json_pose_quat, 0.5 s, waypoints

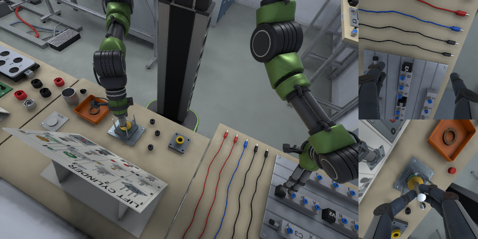R 476 -21 115, -15 -11 -98, -80 -57 19, 6, tips 0 -12 144, 12 9 146, -12 13 147. L 442 594 140, 0 0 -100, -100 0 0, 126, tips 0 75 145, 12 -74 147, -12 -74 147. Base. Camera 807 267 726, -56 -12 -82, -35 93 10
{"right": {"position": [0.476, -0.021, 0.115], "rotation": [0.083, 0.884, -0.458, -0.044], "gripper": 0.006, "thumb": [0.000, -0.012, 0.144], "index": [0.012, 0.009, 0.146], "middle": [-0.012, 0.013, 0.147]}, "left": {"position": [0.442, 0.594, 0.140], "rotation": [0.001, 0.707, -0.707, 0.000], "gripper": 0.126, "thumb": [0.000, 0.075, 0.145], "index": [0.012, -0.074, 0.147], "middle": [-0.012, -0.074, 0.147]}, "base": [0.000, 0.000, 0.000]}

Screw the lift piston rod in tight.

{"right": {"position": [0.474, -0.019, 0.118], "rotation": [0.092, 0.961, -0.260, -0.025], "gripper": 0.024, "thumb": [0.000, -0.022, 0.145], "index": [0.012, 0.022, 0.147], "middle": [-0.012, 0.023, 0.147]}, "left": {"position": [0.442, 0.594, 0.139]}, "base": [0.000, 0.000, 0.001]}
